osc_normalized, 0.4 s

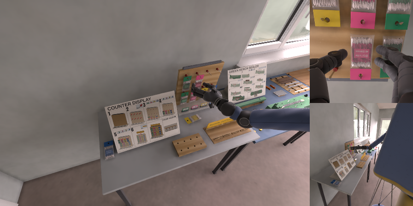R 860 -372 1015, 96 27 -13, -27 96 2, 63, tips 0 -43 177, 15 42 179, -15 43 178. Base. Camera 137 -15 1596, 71 -5 -70, -8 -100 -1

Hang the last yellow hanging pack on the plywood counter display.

[-0.035, -0.003, 0.003, 0.000, 0.000, 0.000, 0.16, 0.000, 0.000, 0.000, 0.000, 0.000, 0.000, 0.000, 0.000, 0.000, 0.000, 0.000, 0.000]
